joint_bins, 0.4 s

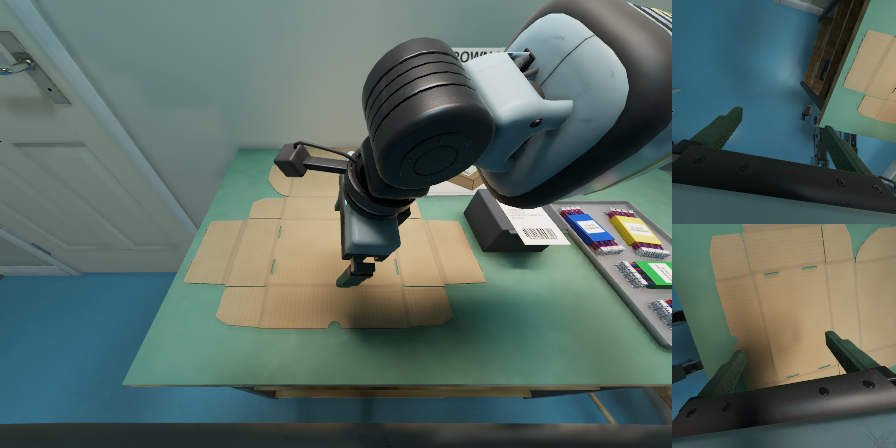R joints 137 25 -87 121 91 -81 5, 425 -11 116, 21 22 -95, 97 2 22, 110. L joints 48 115 7 114 121 -98 25, 364 449 224, 0 0 -100, 0 -100 0, 110. Torso joints 292. Base. Head 0 50. Camera 226 0 388, 65 0 -76, 0 -100 0

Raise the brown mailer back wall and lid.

131 125 126 132 160 104 140 255 128 128 128 128 128 128 128 255 128 128 128 128 128 128
